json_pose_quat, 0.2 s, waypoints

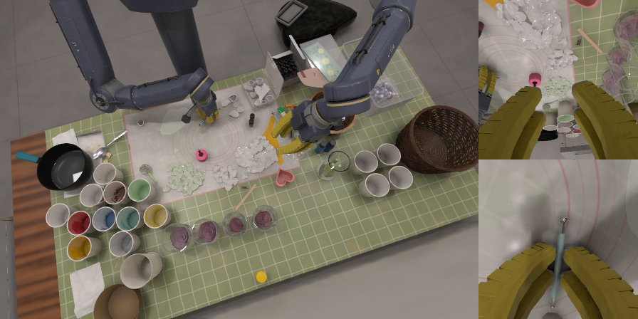R 329 98 3, 1 0 -100, -76 -65 -1, 6. L 550 341 258, 8 -47 -88, 99 16 0, 31. Camera 795 225 931, -29 -1 -96, 5 100 -3
{"right": {"position": [0.329, 0.098, 0.003], "rotation": [0.002, -0.908, 0.420, -0.003], "gripper": 0.006}, "left": {"position": [0.550, 0.341, 0.258], "rotation": [0.186, 0.626, 0.740, -0.159], "gripper": 0.031}}

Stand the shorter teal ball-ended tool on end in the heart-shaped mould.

{"right": {"position": [0.309, 0.094, 0.001], "rotation": [0.000, -0.908, 0.420, 0.000], "gripper": 0.007}, "left": {"gripper": 0.030}}
